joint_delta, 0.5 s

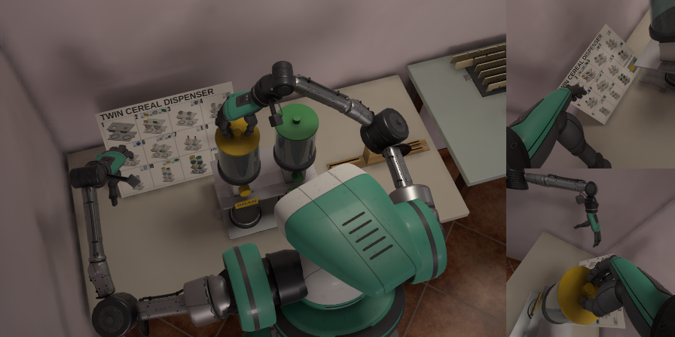R joints 101 9 -54 85 89 -87 2, 441 120 1188, -1 5 -100, 25 97 5, 32, tips 15 23 125, 21 71 126, 4 70 125, -13 70 122, -27 70 109. L joints 17 79 17 100 93 -82 -16, 468 443 1056, 0 1 -100, -90 43 0, 96, tips 15 26 115, 21 -120 115, 4 -120 116, -12 -121 113, -28 -116 93. Torso joints 232. Base. Camera -397 289 2464, 49 -12 -86, -27 -96 -2

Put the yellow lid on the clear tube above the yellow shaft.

R509495504488503494498502t500499500i500501500m500501500r500502500l500504500 L500499501500500499500500t500500500i500500500m500500500r500500500l500499500 B500500500
